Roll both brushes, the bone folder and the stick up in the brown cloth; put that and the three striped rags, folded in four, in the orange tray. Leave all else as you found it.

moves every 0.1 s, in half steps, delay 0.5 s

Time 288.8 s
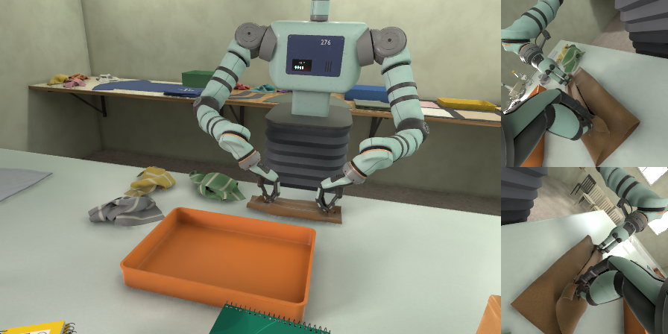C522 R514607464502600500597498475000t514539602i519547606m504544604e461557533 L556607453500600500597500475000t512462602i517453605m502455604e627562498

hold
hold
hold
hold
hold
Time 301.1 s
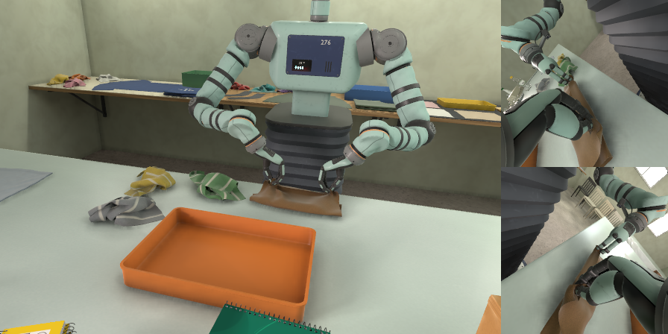C522 R518601482502600499597498475000t514539602i519547605m504544604e455559546 L561601471500600499597499475000t512462602i517453605m502455604e638565509

R502516506 L500516506
R502516504 L500516504
R501516502 L501514502
R499514498 L501514497e490506508
R498512496 L498512496
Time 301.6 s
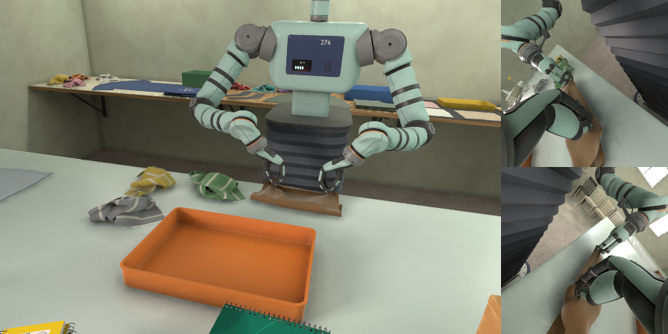C522 R519603486501600500597499475000t514539602i519547605m504544604e455560549 L562603475500600499597499475000t512462602i517453605m502455604e640566512

R498510496 L499508498
R499506498 L499506498
hold
hold
hold
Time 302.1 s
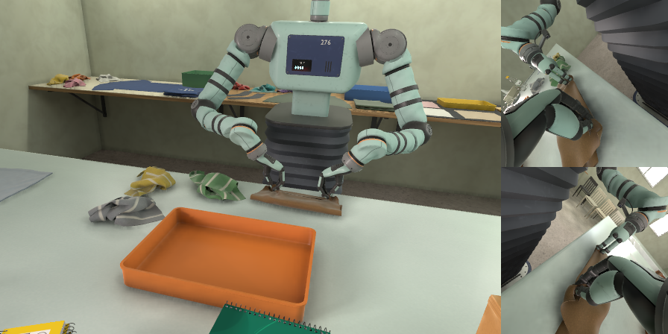C522 R519608486502600500597498475000t514539602i519547605m504544604e457561550 L562608475500600500597499475000t512462602i517453605m502455604e638567514

hold
hold
L500498500
hold
L500498500
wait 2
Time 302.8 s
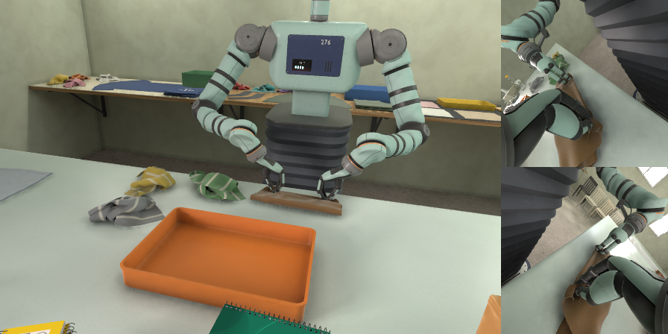C522 R519609485502600499597498475000t514539602i519547605m504544604e457561550 L561610474500600499597499475000t512462602i517453605m502455604e637568514

hold
hold
hold
R500498500500500500500
hold
hold
hold
R501496502
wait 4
R499502503t503522487i497480490m500493496 Lt504479489i499519491m502506497
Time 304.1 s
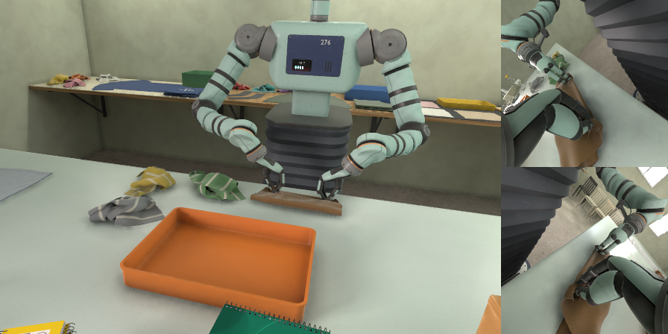C522 R519609485502600499597498475000t514539602i519547605m504544604e457561550 L561610474500600499597499475000t512462602i517453605m502455604e637568514

R499506503t501507496i498492496m500502499 Lt502493496i500507496m501498499
R499502503t499489501i499506499m499511501 L501496502t501511502i500494500m501490501
R499500503t499482502i499511500m500514502 L501496502t500518502i500489500m500487501
R501498502t499480502i499511500m500514502 L501496502501500502500t501520503i500488501m500488502
R502496504t500488502i500507501m500512502 L502494504t500511502i500493501m500494501
R502494504t500496500i500502500m499509501 Lm500499500
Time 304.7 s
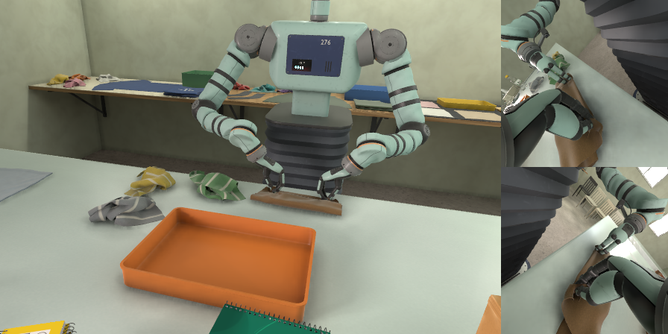C522 R519609485502600499597498475000t513538602i519547605m504544604e457561550 L561610474500600499597499475000t512462602i518453605m503455604e637568514

R502494504 L502494504
R502494504t500501500m500500501 L500494504t500499500
R500494504t500497500i500503500m500499500 L500494504t500501500i500499500m500499500
R500494504t500491500i500509500m500504500 Lt500506499i500493499m500493500
R500494506t500491500i500509500m500506499 L502496504t500509500i500491500m500490500
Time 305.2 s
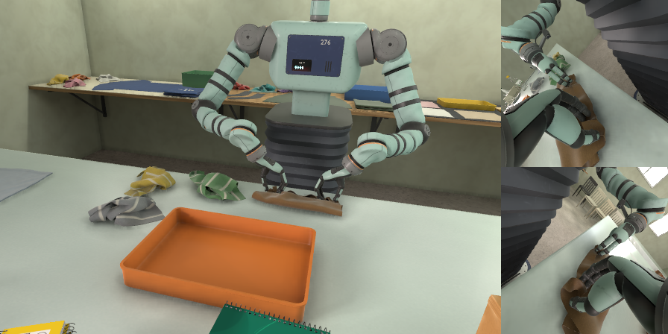C522 R519609486502600499597498475027t513520605i518559605m504560605e457561550 L562610474500600500597500475026t513480605i518441606m504441605e638568514

L502494506i500492500
R500496506 L503494507t500505500
R500496506 L502496506
R500496506 L502494506
R500494506 L502494506
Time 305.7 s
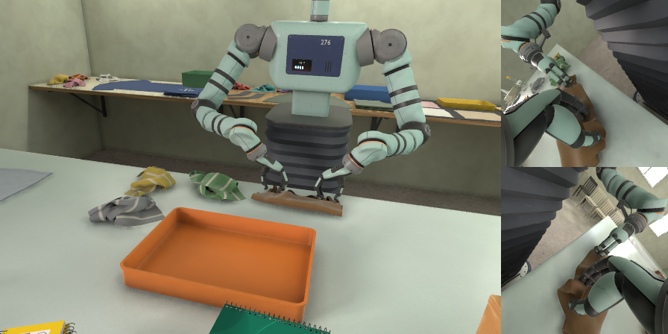C522 R519608486502600499597498475032t513517604i518562605m503563606e456561551 L562609475500600500597500475029t513482605i518440605m504440605e638568514

L502494506
R500492504 L503490503
R500486504t500497500i500503500m500502500 L503486503t500502500i500498500m500498500
R499482503t500492500i500508500m500508500 L505482502t500508500i500492500m500493500
R499480503 L505480502i500493500m500493500
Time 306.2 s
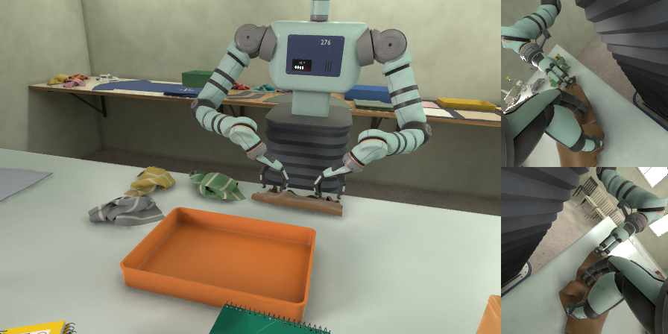C522 R519608487502600499597498475044t513511604i518568605m503568605e456561551 L562608476500600500597500475045t513489605i518432605m503432605e639567515

R497478503 L503478501
R497478503 L503478501
R498480501 L503480501
R498486501 L503484501
R499492503
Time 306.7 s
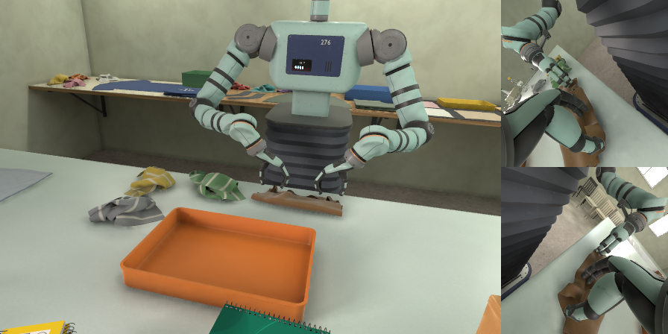C522 R519605488502600499597498475054t512506604i518573605m503573605e455560552 L563605477500600500597500475053t512494605i518427606m503428605e641567515

L501496502
R501496502
hold
hold
hold
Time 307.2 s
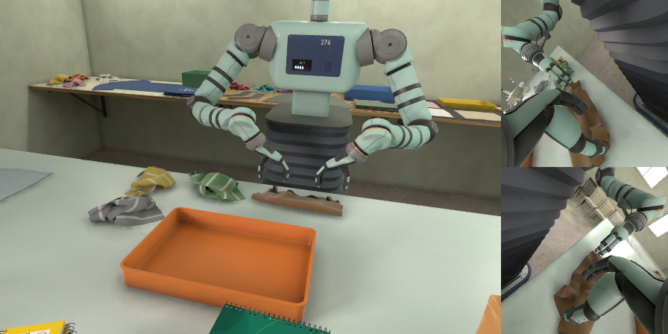C522 R518601488502600499597498475060t512503604i518575605m503576605e452558551 L564601476500600500597500475060t512497605i518425605m503425605e643565513

R505498496t500506500i500495500m500495500 L496498500t500495500i500505500m500505500
R511498489 L490498496t500490500i500510500
R515498485t500506500i500495500m500495500 L486498493t500495500i500504500m500505500
R517500482t500505500i500495500m500495500 L484498492t500496500i500505500m500505500
R518500482t500505500i500495500m500495500 L483498490502500499500t500497500m500505500
R518498480500502500500t500501500i500499500m500500501 L483498490t500493500i500505500m500502500e478504488
R516498481t501509500i500495500m500498500 L483500490t500499500i500501500m500502500
R514500481500500500500t500501500i500499500m500498500 L483500490t501494499i500505499m500503499
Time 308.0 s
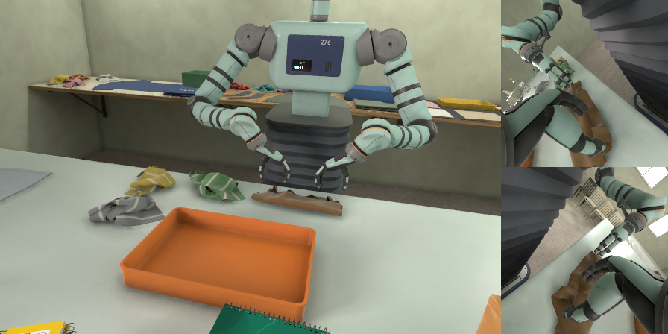C522 R519600487502600499597498475053t513507604i518572605m503572605e453558549 L563601476500600500597500475052t513493605i518429606m503428605e642565512

R512500482t501510499i500492499m500495499 L487500490t500501500i500499500m500501500
R507502486t500497500i500501500m500499500 L490500491
R503506490 L494504492
R500510494 L497510493
R498514496i500501500 L498514494
